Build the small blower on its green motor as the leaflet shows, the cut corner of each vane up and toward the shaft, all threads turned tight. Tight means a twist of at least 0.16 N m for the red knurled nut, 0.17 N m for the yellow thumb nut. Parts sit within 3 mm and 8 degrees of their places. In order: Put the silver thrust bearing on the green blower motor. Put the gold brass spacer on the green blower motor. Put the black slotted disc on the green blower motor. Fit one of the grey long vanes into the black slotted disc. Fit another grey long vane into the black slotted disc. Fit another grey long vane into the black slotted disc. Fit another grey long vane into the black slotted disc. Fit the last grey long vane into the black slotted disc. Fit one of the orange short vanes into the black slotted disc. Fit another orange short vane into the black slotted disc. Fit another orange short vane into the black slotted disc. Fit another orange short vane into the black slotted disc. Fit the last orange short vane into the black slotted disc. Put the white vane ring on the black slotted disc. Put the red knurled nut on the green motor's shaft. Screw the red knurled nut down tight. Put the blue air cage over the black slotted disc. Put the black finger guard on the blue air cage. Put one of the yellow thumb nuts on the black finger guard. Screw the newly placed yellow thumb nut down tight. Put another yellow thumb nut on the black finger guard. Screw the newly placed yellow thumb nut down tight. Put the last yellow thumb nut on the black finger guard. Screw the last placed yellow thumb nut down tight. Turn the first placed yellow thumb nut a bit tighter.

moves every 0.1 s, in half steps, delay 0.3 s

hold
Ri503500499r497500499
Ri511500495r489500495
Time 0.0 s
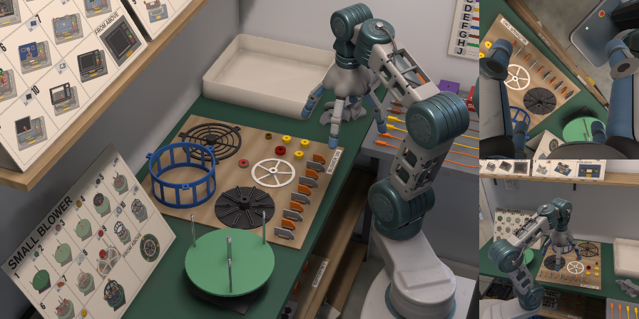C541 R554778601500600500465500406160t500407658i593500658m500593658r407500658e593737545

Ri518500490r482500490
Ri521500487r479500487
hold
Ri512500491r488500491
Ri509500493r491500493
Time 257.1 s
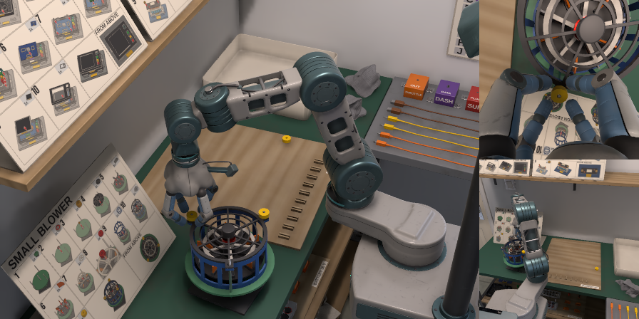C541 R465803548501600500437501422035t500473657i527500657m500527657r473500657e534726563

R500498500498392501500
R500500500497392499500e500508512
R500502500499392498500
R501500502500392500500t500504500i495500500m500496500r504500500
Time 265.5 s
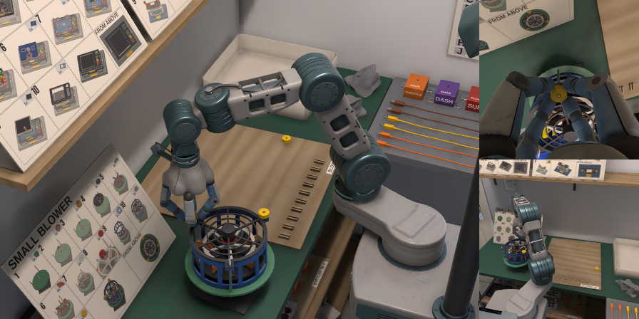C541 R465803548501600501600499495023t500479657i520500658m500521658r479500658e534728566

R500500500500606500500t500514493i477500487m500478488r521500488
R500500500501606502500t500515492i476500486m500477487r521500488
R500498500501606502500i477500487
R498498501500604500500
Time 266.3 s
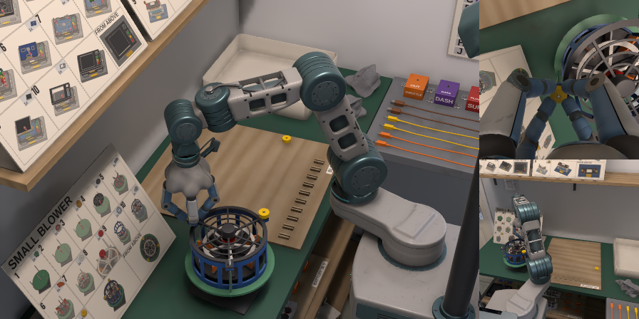C541 R466804548501600500498500400018t500481656i518500657m500518657r480500656e534727565

R498498501501604502500
R499498503502606499500
R499498503500606500500
R499498503501606502500
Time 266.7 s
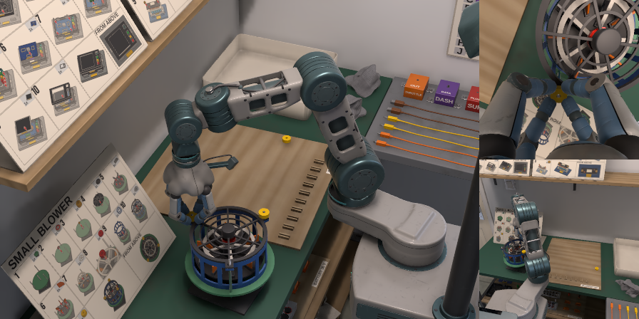C541 R466804547501600500428501431018t500481656i518500657m500518657r481500656e534726563

R499498503501606502500e501498497
R499498503502606499500
R501498502500604500500
R501498502501604502500i476500486m499478487r520500489
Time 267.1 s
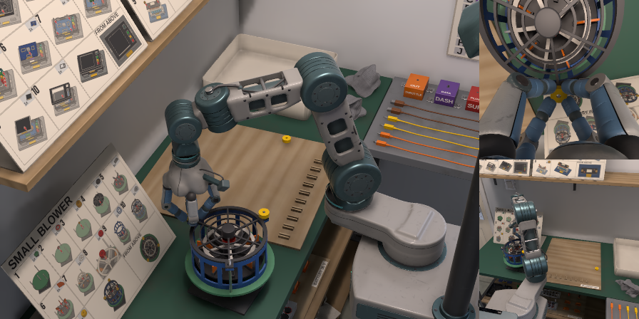C541 R465804547500600500400500502018t500481656i518500657m500518657r480500656e535725562

R501498502503606501500
R501498502502604499500m499478487
R501498502500590500500m499478488
R501498502500576500500m499478488
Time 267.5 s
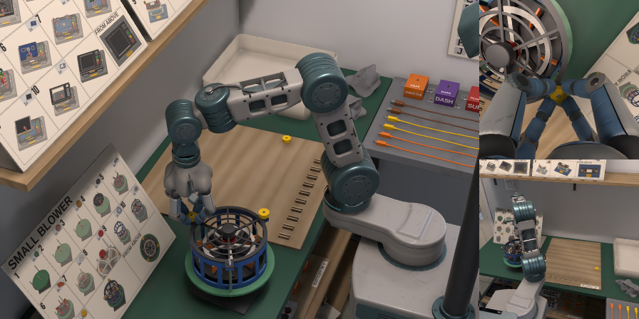C541 R465804547500600501430500572018t500481656i518500657m500518657r480500656e535725560

R501498502500570500500t500513494i478500488m499480489r518500490
R503498501502570499500t500515493i476500486m498478487r521500489
R503498501503570501500m498477487
R503498501501568502500m498477487
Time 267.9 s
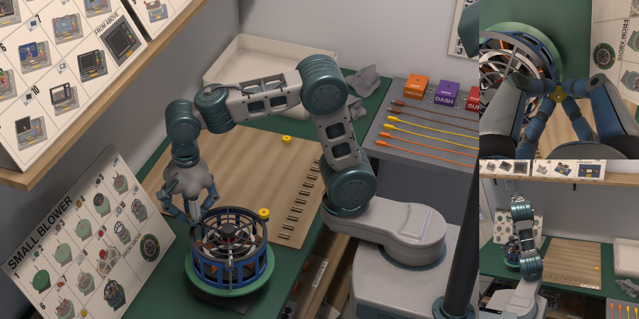C541 R465804548501600500490500599019t500481657i518500657m500519657r480500657e535724558

R503498501500568500500m498478487e501500497
R503498501500570500500m498478488
R503498501500570500500m498478488
R502498499500570500500m498478488r520501489
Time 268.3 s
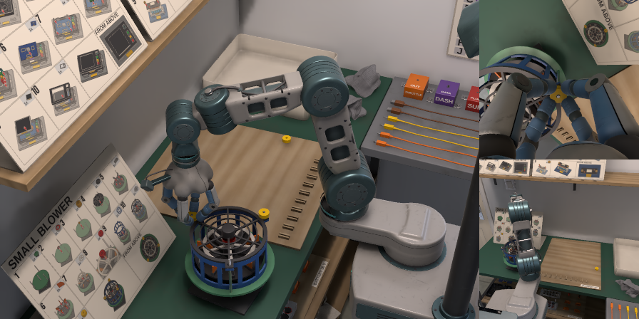C541 R465804548500600501533499594018t500482656i517500657m500518657r481500657e535724556

R502498499502570499500i477501486m498478487
R502498499502566499500i477501486m498478487r520501489
R502498499501550502500i477501486m498478487r520501489
R502498499501534502500i477501486m497478487r520501489
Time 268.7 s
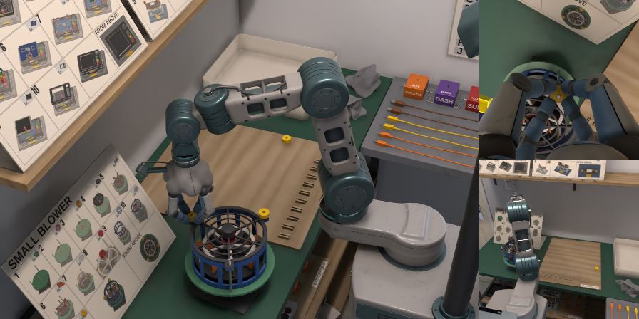C541 R465804548501600501579499561017t500482656i517500657m500518657r481500656e535724554

R502498499500528500500i477501486m497478487r520501489
R500498500500526500500i477501486m497478487r519501489
R500500500500492500500i477501486m497478487r519501489
Ri477501486m497478487r520501489
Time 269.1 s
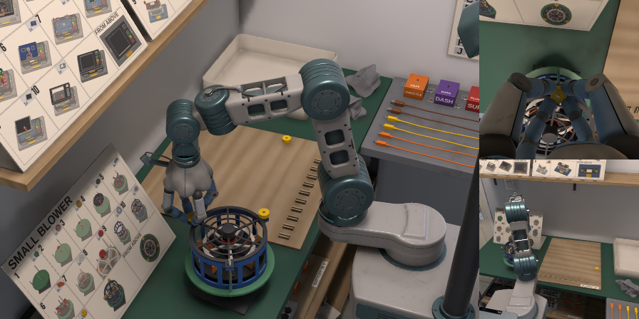C541 R465804548501600500592499540017t500482656i517500657m500518657r481500656e536724553

Ri477501486m497478487r519501489
Rt499514493i477501487m497478488r520501490
Rt499514493i477501487m497478488r519501490
Rt500509496i486501493m498486493r512501494
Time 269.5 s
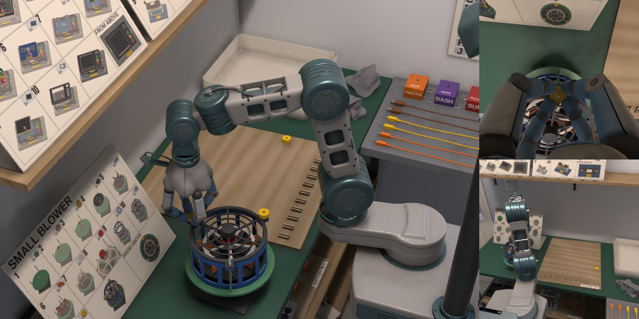C541 R465804548500600501589499545020t500481657i518500657m500519657r480500657e535724553

Rt500501499i498500499m500498499r502500499
Rt500498500i502500500m500502500r498500500
Rt500496500i504500500m500504500r496500500
Rt500494500i508500500m500506500r494500500
Rt500493500i508500500m500507500r493500500
Rr496500500
Rt500498500
R500494500t500500501r500500501
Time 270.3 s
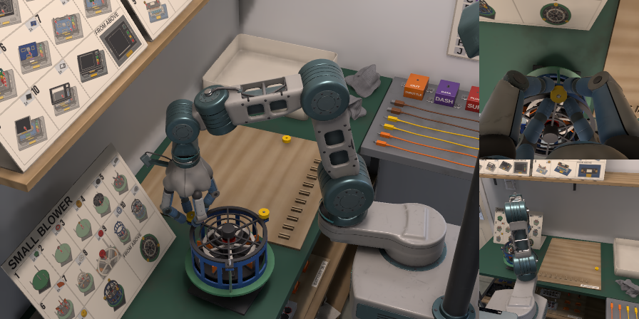C541 R465804548500600501589499545033t500474657i526500657m500526657r473500657e535724553

R501480502t500500501
R508470514i499500500m500499500r501500500
R520466539t500504499i493500498m500493498r507500498
R532470569500498500500t500501500i499500500m500499500r502500500
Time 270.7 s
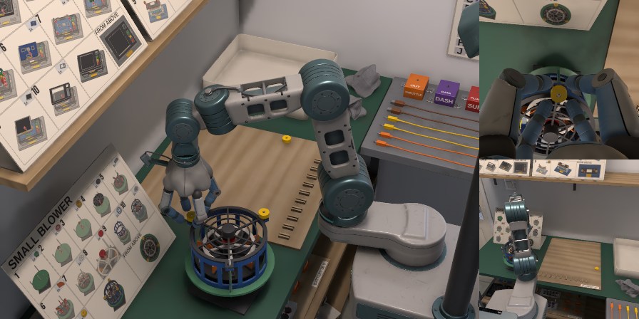C541 R465802548500600501589499545036t500473657i527500657m500528657r472500657e536724553

R545480596500494500500r500500501
R553490610500490500500
R556498616500486500500r498500500
R557506615500484500500
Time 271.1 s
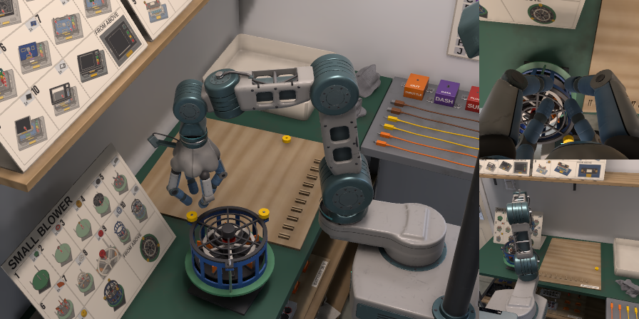C541 R472796561500600501588500547032t500474657i525500657m500525657r475500657e543722558

R555514614499482498500e537500546
R555518614499482498500
R555524614500482500500
R554528609500482500500
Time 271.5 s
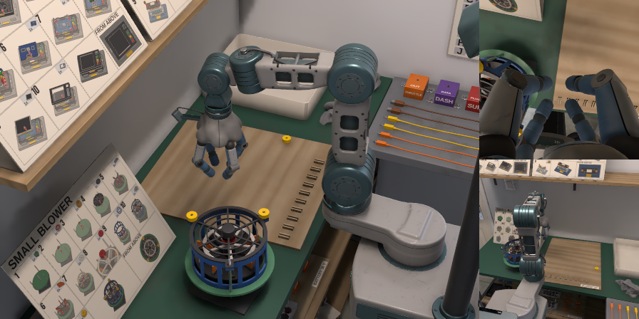C541 R484797586500600500582500557033t500474657i526500657m500526657r474500657e553722567

R553532610502484499500
R554536612502484499500
R553536610500482500500
R553536608501482502500
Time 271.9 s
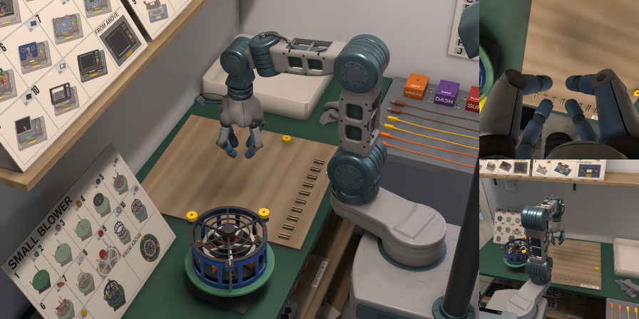C541 R496803610500600500574500567033t500474657i526500657m500526657r473500657e557722576

R552536609503482501500
R553538610502482499500
R552540609500484500500
R553544608501486502500e505518575
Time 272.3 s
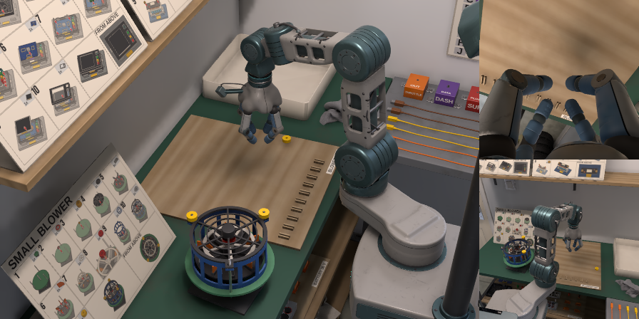C541 R509812636500600500563500578033t500474657i526500657m500526657r473500657e558723588

R552552604503488501500e506522577
R545562592503490501500
R532576569
R521578546
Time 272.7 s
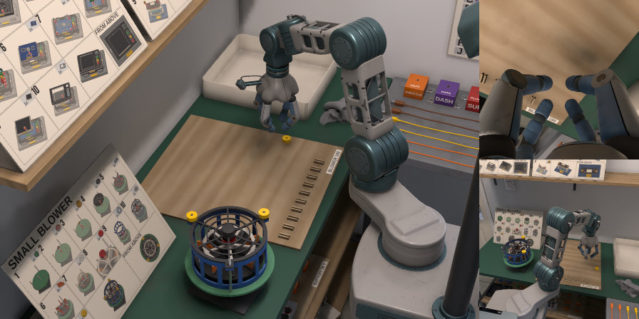C541 R520823659500600499555501584033t500474657i526500657m500526657r473500657e558727604

R509562520
R500540504
R498518497
hold
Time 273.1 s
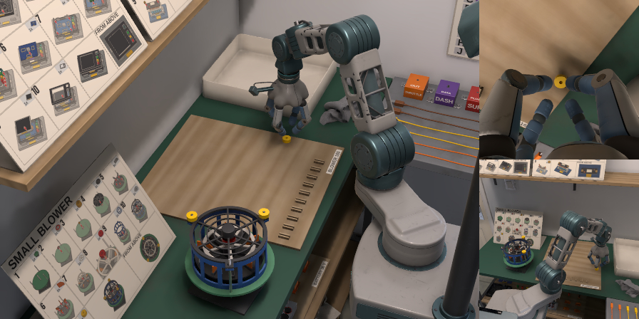C541 R524837668500600499554501584033t500474657i526500657m500526657r473500657e556733616

hold
hold
hold
R497508502499506498500
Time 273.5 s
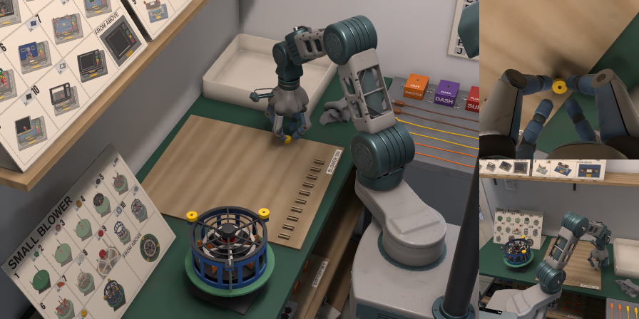C541 R524839667499600500554500584033t500474657i526500657m500526657r473500657e556733616

R497518502499512498500
R497524502
R500524500
R502514499
Rt500505500i496500500m500496500r504500500
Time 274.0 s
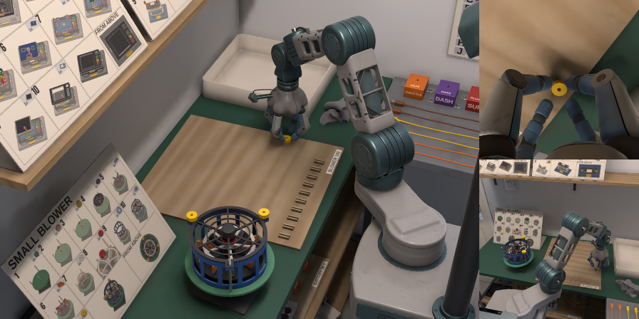C541 R523841668500600500558500582033t500474657i526500657m500526657r473500657e554735618

R500500500
Rt500505500i496500500r504500500
Rt500505500i496500500m500496500r504500500
Rt500505500i496500500r504500500
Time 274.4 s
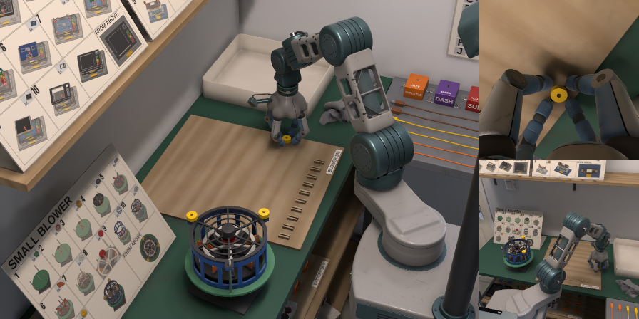C541 R523844668500600500558500581029t500476658i524500657m500525657r475500657e554736618

Rt500505500i496500500m500496500r504500500
Rt500500499i496500500m500501500r505500500
Rt500503499i497500499m500497499r503500499
Rt500506497i493500496m500492496r507500496
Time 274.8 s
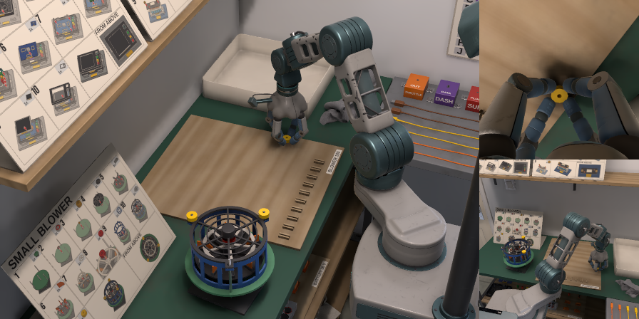C541 R523844668500600500558500581021t500481658i520500657m500521657r479500657e554736618

Rt500508496i492500495m500490495r509500495
R500496500t500507497i492500496
R500480500t500506497m500491496r508500496
R500456496500498500500
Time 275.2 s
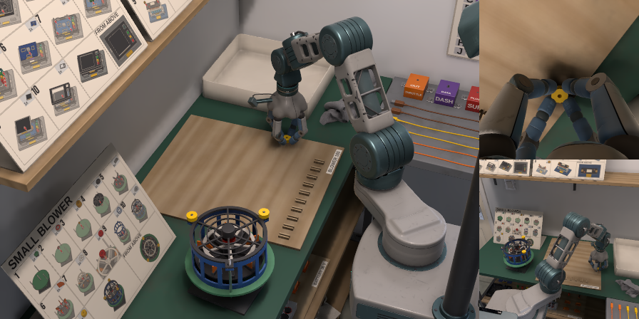C541 R523844668500600500558500581019t500483657i519500657m500521657r481500657e554736618

R495424480500488500500
R489402460500470500500
R482400432500444500500
R479412409500420500500
